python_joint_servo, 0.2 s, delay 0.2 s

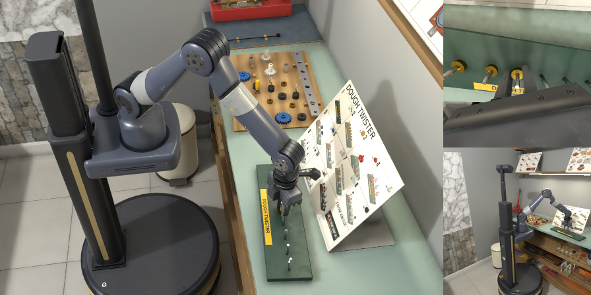R joints 41 52 76 0 52 -60, 450 -337 32, 0 0 -100, 33 -94 0, 22. Torso joints 503. Base. Camera 192 -1176 1162, 7 70 -71, 99 -12 -2
arm.servo_j([0.714, 0.907, 1.323, 0.003, 0.913, -1.052])
arm.gripper.move(0.022)
torso.move(0.503)
base.move(0.000, 0.000, 0.000)

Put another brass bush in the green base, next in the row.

arm.servo_j([0.713, 0.903, 1.323, 0.004, 0.919, -1.051])
arm.gripper.move(0.032)
